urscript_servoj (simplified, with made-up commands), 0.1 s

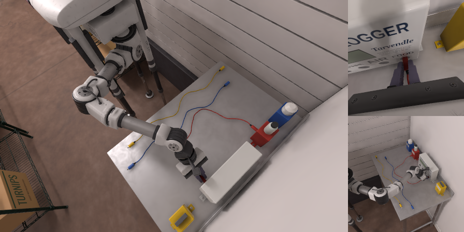R joints 64 106 -99 93 -99 50 41, 895 -177 51, 62 -5 -79, -6 -100 1, 13. Torso joints 581. Base. Camera 920 -255 803, -37 23 -90, 69 72 -10
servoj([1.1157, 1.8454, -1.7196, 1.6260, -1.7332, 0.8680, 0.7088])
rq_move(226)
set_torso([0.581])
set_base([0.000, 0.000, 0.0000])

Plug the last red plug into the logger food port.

servoj([1.1184, 1.8453, -1.7188, 1.6276, -1.7337, 0.8671, 0.7079])
rq_move(163)
set_base([0.000, 0.000, 0.0002])
